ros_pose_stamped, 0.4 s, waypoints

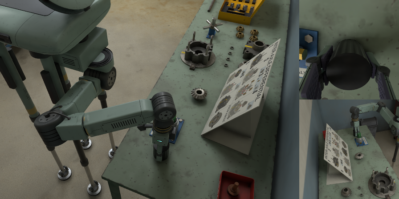R 588 -195 32, 0 0 -100, 16 -99 0, 56. Camera 747 -686 865, -26 63 -73, 92 39 0
pose: {position: {x: 0.5882, y: -0.1954, z: 0.0318}, orientation: {x: 0.997, y: 0.083, z: 0.002, w: 0.000}}
gripper: {position: 0.0565}

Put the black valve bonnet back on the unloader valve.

pose: {position: {x: 0.5874, y: -0.1855, z: 0.1511}, orientation: {x: 0.995, y: 0.100, z: 0.003, w: -0.001}}
gripper: {position: 0.0438}
